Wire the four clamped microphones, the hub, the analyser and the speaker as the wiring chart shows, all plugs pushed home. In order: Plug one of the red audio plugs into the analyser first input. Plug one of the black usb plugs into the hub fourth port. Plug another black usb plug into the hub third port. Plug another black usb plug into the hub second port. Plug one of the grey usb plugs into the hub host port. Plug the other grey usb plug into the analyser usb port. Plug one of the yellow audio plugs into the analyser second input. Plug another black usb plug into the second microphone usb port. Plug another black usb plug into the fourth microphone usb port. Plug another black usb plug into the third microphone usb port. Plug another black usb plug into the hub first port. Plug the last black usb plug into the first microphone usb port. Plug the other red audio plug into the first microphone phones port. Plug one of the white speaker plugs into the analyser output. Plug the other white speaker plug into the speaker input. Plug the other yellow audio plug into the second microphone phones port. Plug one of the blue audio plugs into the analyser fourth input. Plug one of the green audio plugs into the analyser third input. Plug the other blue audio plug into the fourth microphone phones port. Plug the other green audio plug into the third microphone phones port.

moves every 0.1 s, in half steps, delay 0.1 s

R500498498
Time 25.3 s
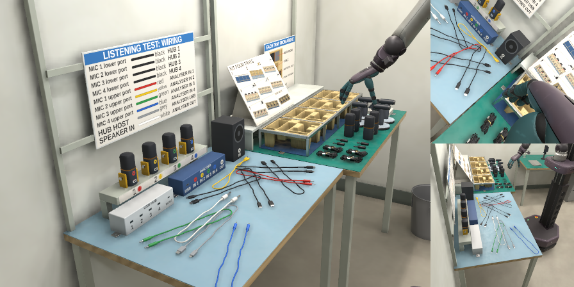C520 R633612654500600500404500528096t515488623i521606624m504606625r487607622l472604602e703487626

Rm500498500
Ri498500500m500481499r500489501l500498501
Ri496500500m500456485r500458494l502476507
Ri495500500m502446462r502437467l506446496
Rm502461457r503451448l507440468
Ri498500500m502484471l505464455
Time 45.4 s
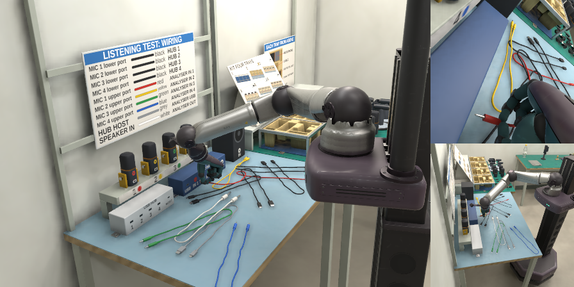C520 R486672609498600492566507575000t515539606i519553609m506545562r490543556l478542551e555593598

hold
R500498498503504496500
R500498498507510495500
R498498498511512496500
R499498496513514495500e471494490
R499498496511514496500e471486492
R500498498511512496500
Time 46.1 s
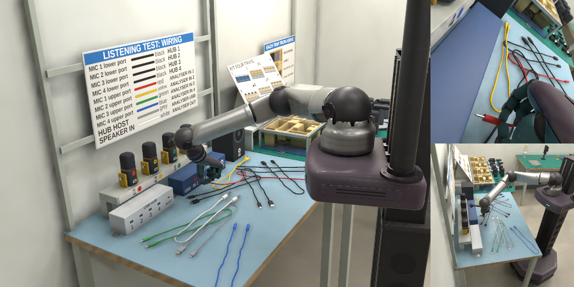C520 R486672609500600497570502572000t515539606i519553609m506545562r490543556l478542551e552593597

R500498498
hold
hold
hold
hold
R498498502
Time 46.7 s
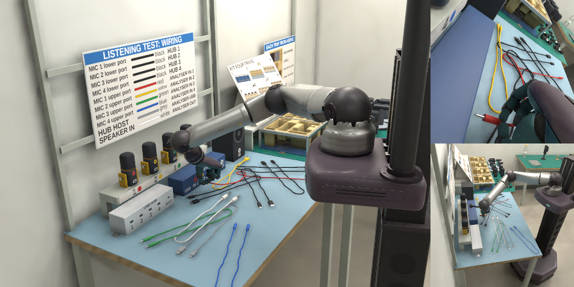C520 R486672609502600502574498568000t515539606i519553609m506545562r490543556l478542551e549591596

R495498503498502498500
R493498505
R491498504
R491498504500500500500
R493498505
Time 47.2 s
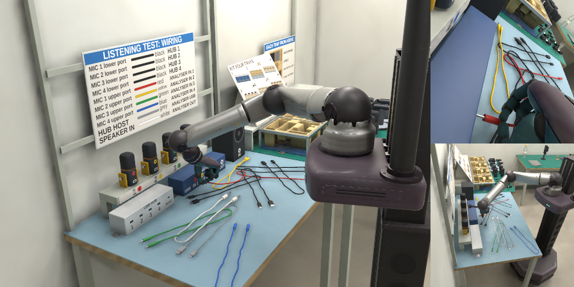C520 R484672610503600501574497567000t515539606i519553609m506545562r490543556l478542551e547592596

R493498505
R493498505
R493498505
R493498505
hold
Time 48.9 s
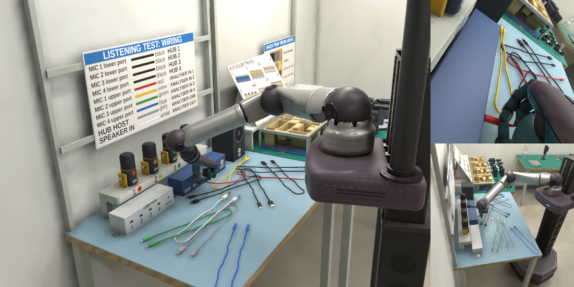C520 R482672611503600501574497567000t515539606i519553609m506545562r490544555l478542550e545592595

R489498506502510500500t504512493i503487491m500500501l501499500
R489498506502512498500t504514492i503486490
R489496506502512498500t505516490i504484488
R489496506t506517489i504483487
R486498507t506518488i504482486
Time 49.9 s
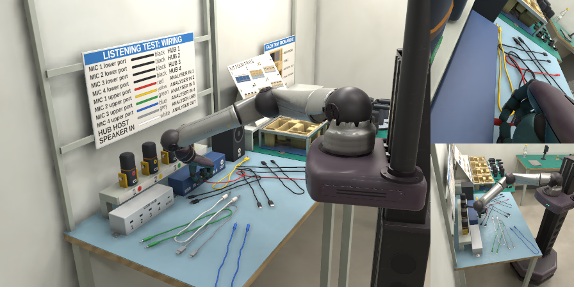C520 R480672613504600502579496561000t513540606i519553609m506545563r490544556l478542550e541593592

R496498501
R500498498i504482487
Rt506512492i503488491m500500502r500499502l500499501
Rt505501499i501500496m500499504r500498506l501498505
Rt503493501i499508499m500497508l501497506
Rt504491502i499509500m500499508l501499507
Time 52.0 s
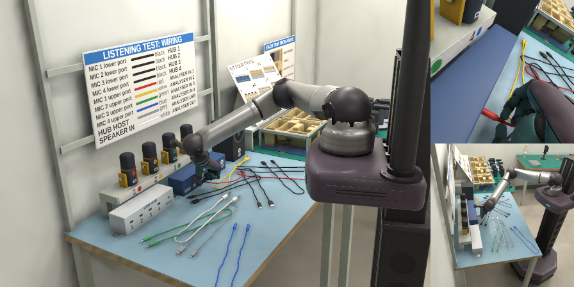C520 R481673612485598509554500584000t518536607i519556608m507543574r490541566l479539560e555587599

Rt500500499i500497499
Rt501506496i502492495m500501498r500500498l500501498
Rt502513492i503485491m500500497r500500497l501500497
Rt502516490i503483489m500500497r500500497l501501497
R500498500m500500497r500500497l501501497
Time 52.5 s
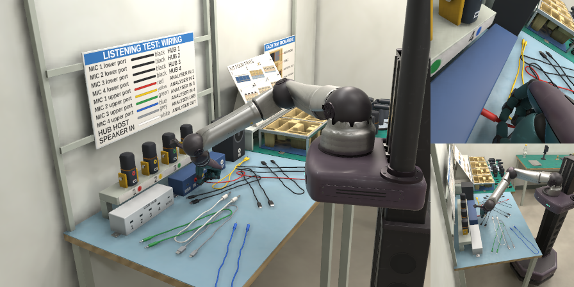C520 R482673612485598509554500584000t518538605i520553607m507543572r490541563l479539557e555587599

R498498502t502514492i503486491m500500497r500500497
R493498503t501512494i502488493m500500497r500500497l500500498
R491496504t501509495i502491495m500500497l500500498
R489496506t501506497i501493497r500501499l500501499e496508497
R486496507t501503498i501496498e495508497
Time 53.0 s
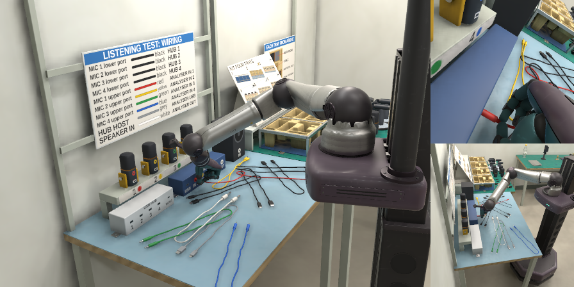C520 R481673612486599509554500584000t517538606i519552608m507544567r490541559l479540554e555587599

R484496509m500500502r500500502l500500501
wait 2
Rt501505498i501493497l500500501
Ri501493496
Rt501506497
Rt502507497i502492495
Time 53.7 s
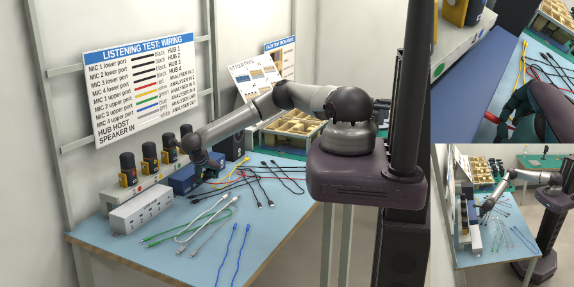C520 R481672613486599509554500584000t517538606i519553608m507543569r490541561l478540555e555589599

R493498503i502491495
R498498500t502508496m500500499r499501499l501500499
R498496500500498502500t500507497i500491495m499500500l501500500
Rt499502498i498497496m500500502r500500502l500500501
Rt499497500i497505499m500500505r500500502l501498503
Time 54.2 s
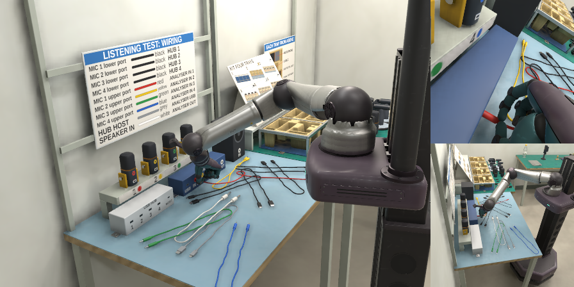C520 R481672612485598509554500584000t518538606i520553609m506543569r490541561l479540555e555588599

Rt499494501i498508499m500500505r500500502l500498503
Rt500494501i498509500r500500502l500499503
Ri499505500r500500502
Rt500499500i499501500r500500502
Ri500499500
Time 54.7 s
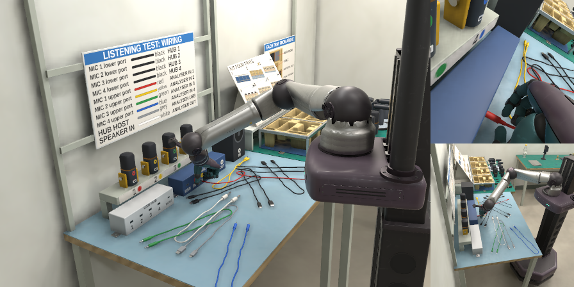C520 R480672613485598509554501584006t517532606i518562608m506543574r490541565l478539559e555588599

R504492499r500499501
R508478502500502500500r500499501
R522468513500510500500t500498500i500502500
R543466527500518500500
R568474545500530500500
R593486562500540500500e562496515
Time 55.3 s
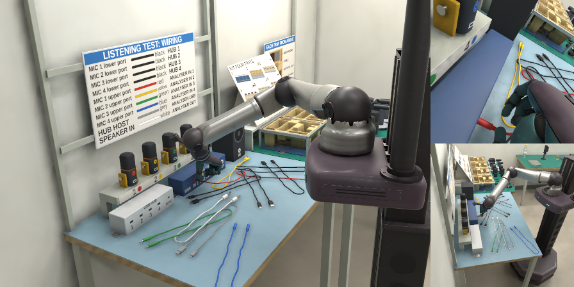C520 R484668615486598510559501581008t517530606i518563608m506543574r490540566l478539559e560585601

R609498574500546500500e571502515
R620504580500550500500e577510512
R624506583500552500500e574508509
R628508584500554500500e576508506
R628510584500554500500e567510504
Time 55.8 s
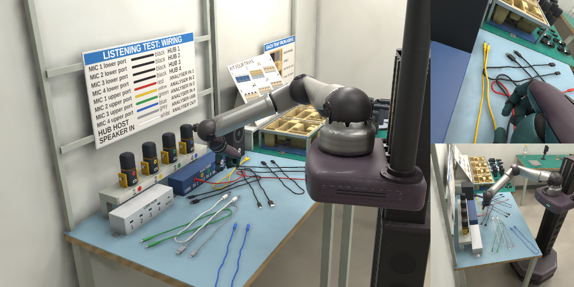C520 R504668629489598513580501561008t517530606i518564608m506543574r490540566l478539559e572586603

R627508586500554500500e563514501
R622508580500552500500
R613506574500548500500
R601506566500542498500
R586504557500536498500
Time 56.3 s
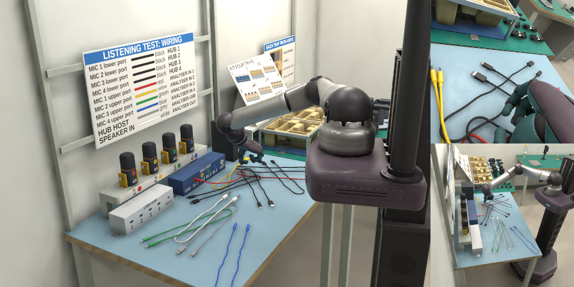C520 R529670646494598516596501528008t517530606i518564608m506543574r490540566l478539559e585588603

R570504545500530498500
R554502534500524500500
R538502522502516500500
hold
R509498504
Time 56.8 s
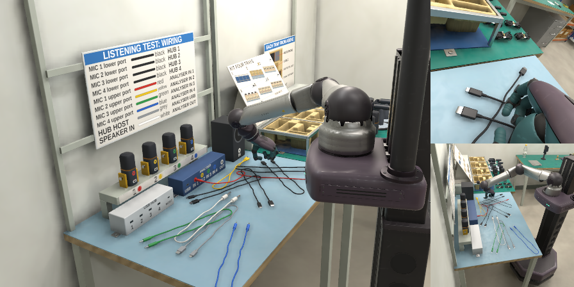C520 R543671656498599517600501508008t517530606i518564608m506543574r490540566l478539559e589589603

hold
hold
R500498498500500500500
R500500500
R500508508
R500520518
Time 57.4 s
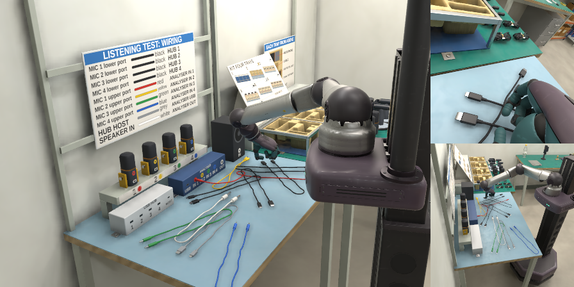C520 R544671657498598517600501506008t517530606i518564608m506543574r490540566l478539559e589589603

R500532529
R501538533500500498500
R503540525
R501534515
R501522504500500500500
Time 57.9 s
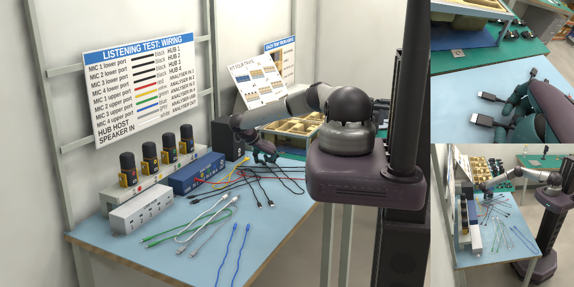C520 R544678663499599517600500506008t517530606i518564608m506543574r490540566l478539559e583593602

hold
hold
hold
hold
R502500500
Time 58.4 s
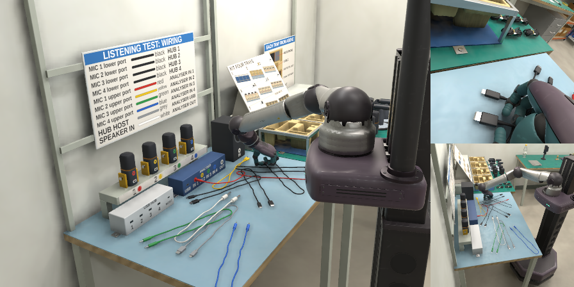C520 R544680663499599517600500506008t517530606i518564608m506543574r490540566l478539559e582594602

R502504500
R502506500
R500508498
R500508498
R500508498
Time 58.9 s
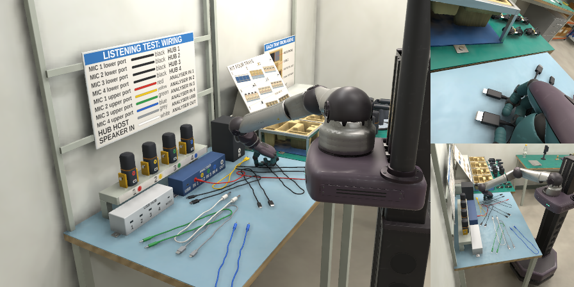C520 R544681663499599517600500506008t517530606i518564608m506543574r490540566l478539559e582595602

R500498498
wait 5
R503498496
R503498495502500500500t500504501i500495501
Rt500505500i500495500
Ri500495500
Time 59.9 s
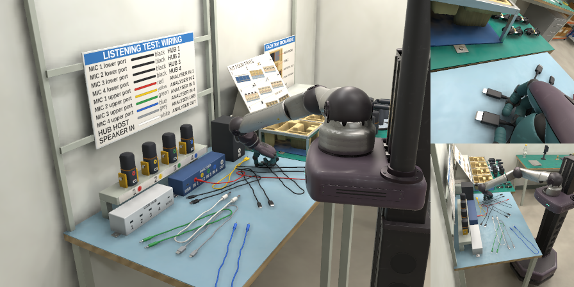C520 R544681663499598517600500506005t517532607i518561608m506543574r490540566l478539559e582595602

Ri501495500
Ri501495500
Rt500497500i500499500
Rt501503498i501495497m500500499r500500499l501501499
Rt501510495i501491494m500500497r500500497l501501497
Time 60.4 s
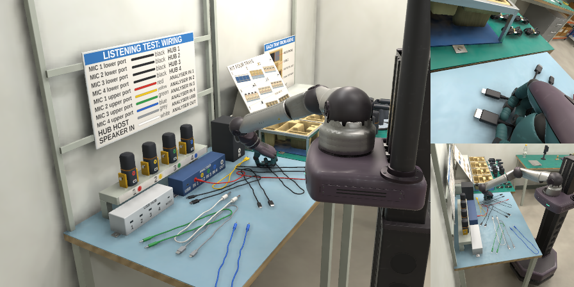C520 R544681663499598518600500506000t517535606i519556608m506543574r490540566l478539559e583595602

Rt502515492i503487492m500500497
Rm500500497r500500497l501500497
Rt501512493i502488493m500500497r500500497
R502494498t501513493m500500497l500500498
R502490498m500500497r500500497l500500498
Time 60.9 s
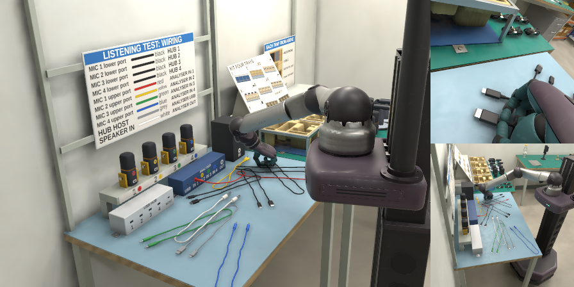C520 R544681663499598518600500506000t518538605i519553606m506544569r490540562l479539556e583595602

R502480498i502487493m500500497l500500498
R500470498t502514492m500500497r500501497l500501498
R500458498
R500450498i503487492m500501498r500501498l500501498
R500458498
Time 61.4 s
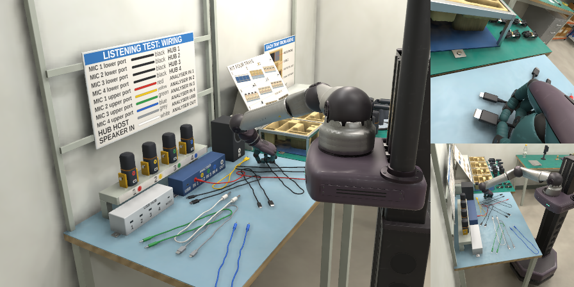C520 R544677663499598518600500506000t518538605i519552607m506544565r490541558l479540552e584592603

hold
Ri503486491m500501499r499501499l500501499
hold
hold
hold
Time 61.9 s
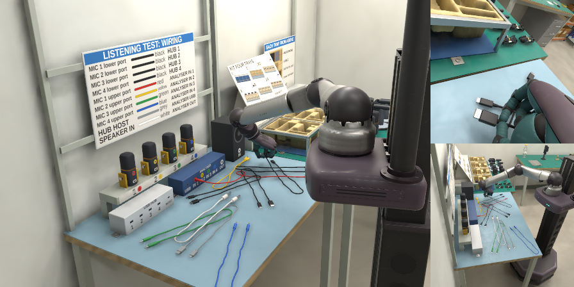C520 R544672663499598518600500506000t518538606i519552607m506545563r490542556l478542551e585589603

hold
hold
hold
hold
hold
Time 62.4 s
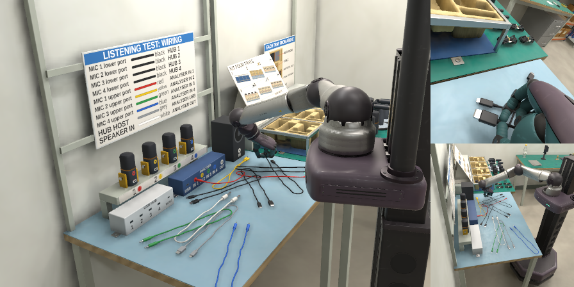C520 R544672663499598518600500506000t518538606i519552607m506545563r490542556l478542551e585589603

R504476503500498500500
R505450507
R505414513500496500500
R507388516500494500500e522442502
R508362522500494500500
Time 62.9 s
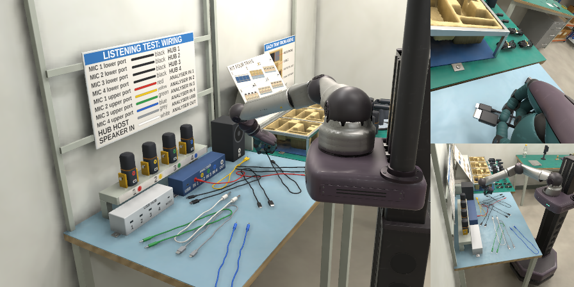C520 R545664664499598518600500508000t518538606i519552607m506545563r490542556l478542551e587583603

R509346524500494500500
R509336526500492500500
R509332526500492500500
R509330526500492500500
R511328527500492500500e493402484
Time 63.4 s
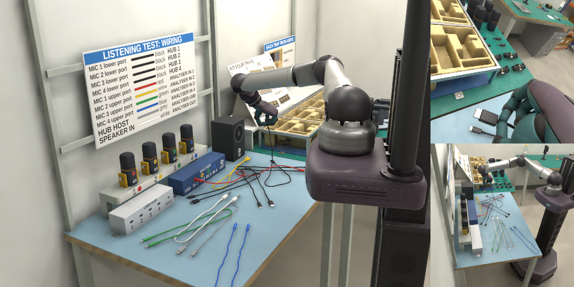C520 R546636669498598517599500512000t518538606i519552607m506545563r490542556l478542550e590569603

R511328525500492500500e488404481
R508330520500492500500e484406476
R495338493500490500500e485392466
R482354459500488500500e486372450
R465390413500486500500e495364436
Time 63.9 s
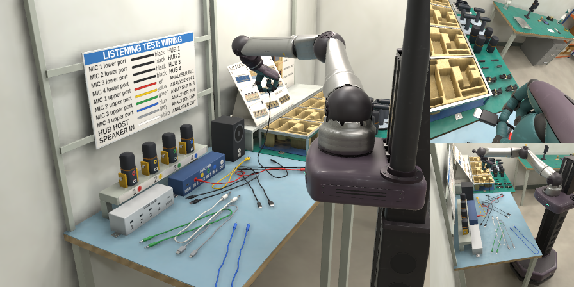C520 R547599673497598517598500519000t518538606i519552607m506545563r490542556l478542550e588544597

R452430376500486500500e502374431
R447464352500486500500e506392432
R443482341498486500500e500404431
R442488337498488500500
R440492336498488500500
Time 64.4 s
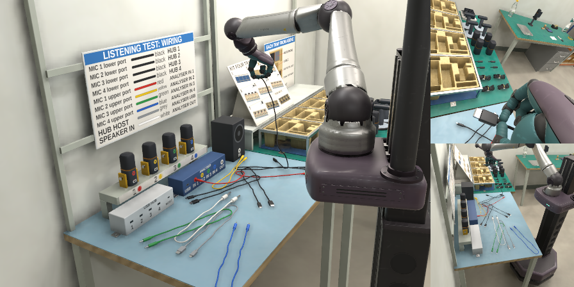C520 R538587651495598517596500528000t518538606i519552607m506545563r490542556l478542550e588525585

R436498338498486500500
R430510343498486500500e465450452
R420530353498484500500
R411550365498484500500
R402570380498482500500
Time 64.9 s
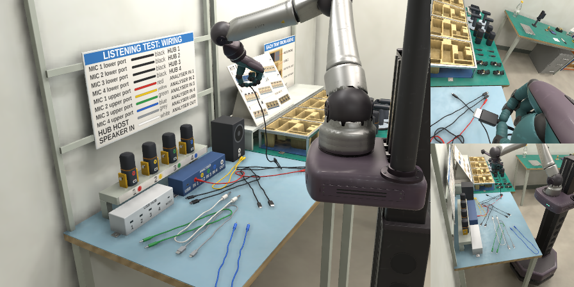C520 R522589617494598517593499538000t518538606i519552607m506545563r490542556l478542550e581513575

R400582392498482500500
R397588397500482502500
R398592399500482502500
R396592399500482502500e383564521
R398594401500484500500e379570514
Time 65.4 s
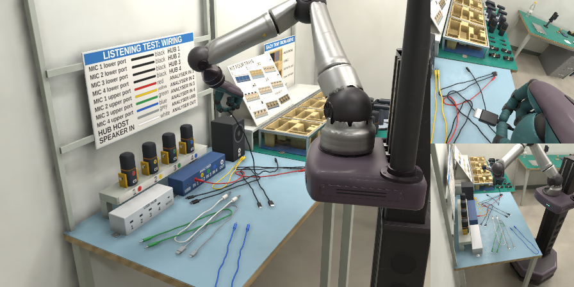C520 R503604598492598516588500548000t518538606i519552607m506545563r490542556l478542550e565519579

R400598402500482502500e376576505
R407604405504482503500e378576495
R416616411507480507500e386578489
R429628418510478512500e393582482
R440638424513478515500e401586477
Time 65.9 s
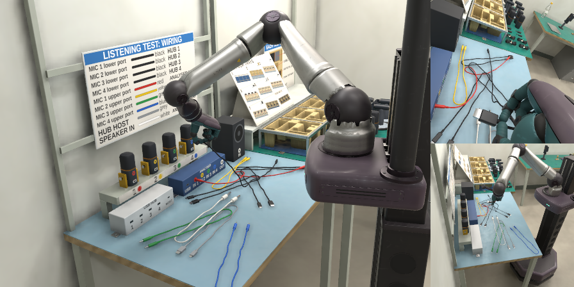C520 R483625579489598516581500558000t518538606i519552607m506545563r490542556l478542550e540534580

R449644430513476517500
R456642436514478519500
R463634443512478519500
R469618451510482519500
R474600458509484516500
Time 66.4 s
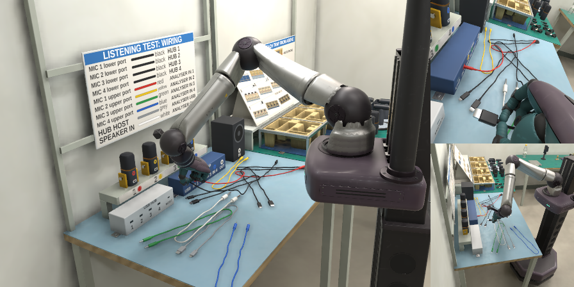C520 R471655564474594523570502571000t518538606i519552607m506545563r490542556l478542550e519554572

R480578467508488512500
R486556477504490509500e473546482
R493534486
hold
hold
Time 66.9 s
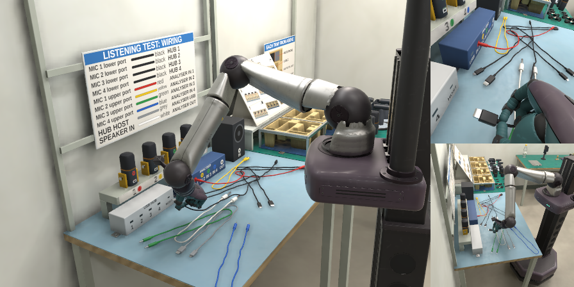C520 R467669559466591524565504576000t518538606i519552607m506545563r490542556l478542550e513562569

hold
hold
hold
hold
hold
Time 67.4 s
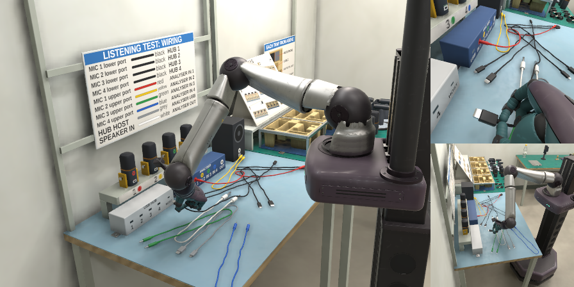C520 R466669559466591524564504576000t518538606i519552607m506545563r490542556l478542550e513563569

R504498503
hold
hold
R502500500
hold
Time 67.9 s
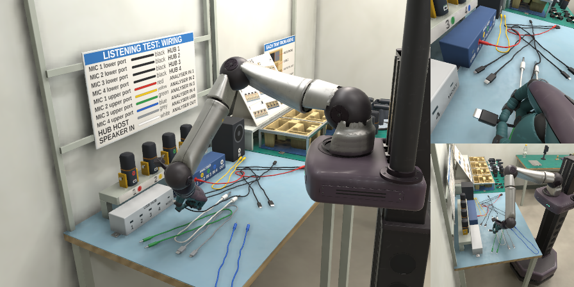C520 R467669559466591524564504576000t518538606i519552607m506545563r490542556l478542550e513563569

hold
hold
hold
hold
hold
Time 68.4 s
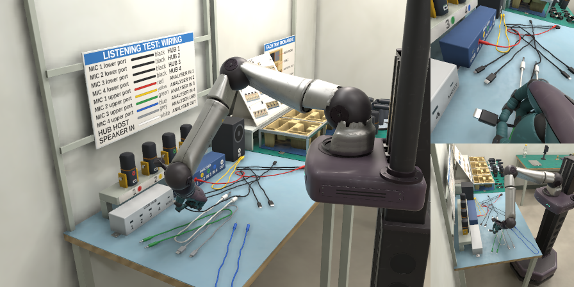C520 R467669559466591524564504576000t518538606i519552607m506545563r490542556l478542550e513563569

hold
hold
hold
hold
hold
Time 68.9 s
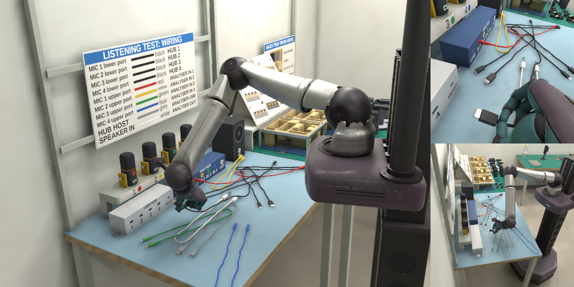C520 R467669559466591524564504576000t518538606i519552607m506545563r490542556l478542550e513563569

hold
hold
hold
hold
hold
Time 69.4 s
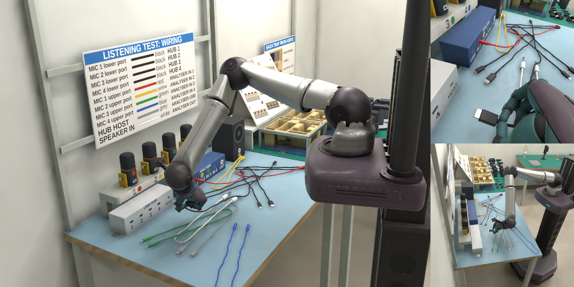C520 R467669559466591524564504576000t518538606i519552607m506545563r490542556l478542550e513563569

hold
hold
hold
hold
hold
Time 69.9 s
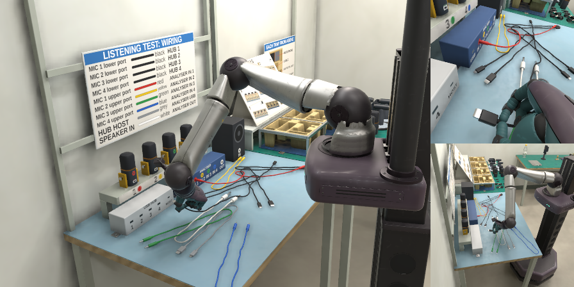C520 R467669559466591524564504576000t518538606i519552607m506545563r490542556l478542550e513563569

hold
hold
hold
hold
hold
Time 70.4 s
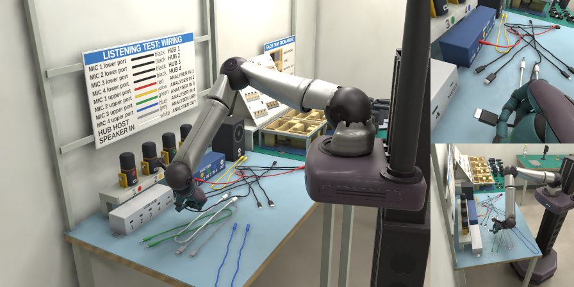C520 R467669559466591524564504576000t518538606i519552607m506545563r490542556l478542550e513563569

hold
hold
hold
hold
hold
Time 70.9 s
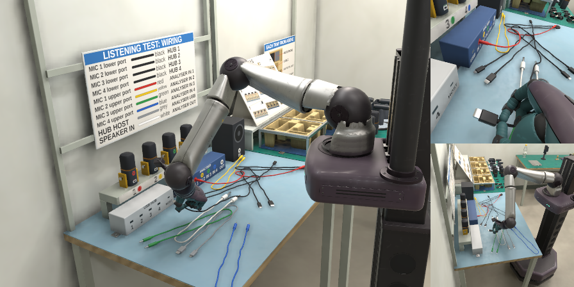C520 R467669559466591524564504576000t518538606i519552607m506545563r490542556l478542550e513563569

hold
hold
hold
hold
hold
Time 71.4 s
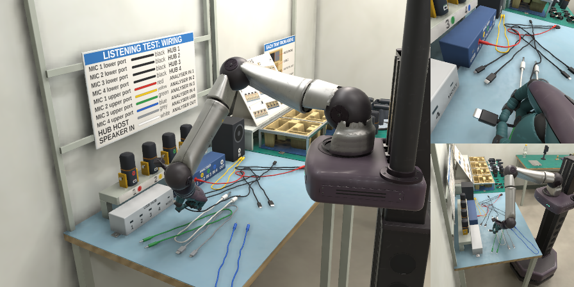C520 R467669559466591524564504576000t518538606i519552607m506545563r490542556l478542550e513563569

hold
hold
hold
hold
hold
